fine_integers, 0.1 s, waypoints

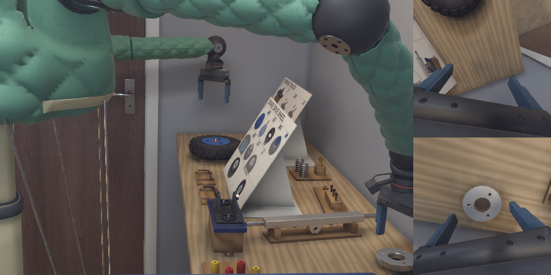R 630 -626 65, 0 0 -100, 11 99 0, 104. L 886 486 183, 0 0 -100, -41 91 0, 110. Base. Camera -413 -1347 591, 55 80 -25, 83 -56 3
63047,-62593,6459,1708,31362,10,10375,88590,48626,18275,-6645,30670,29,11000,0,0,0

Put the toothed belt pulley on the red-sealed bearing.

63052,-62555,4308,1665,31387,8,10375,88618,48669,18237,-6654,30672,30,11000,-30,-57,7
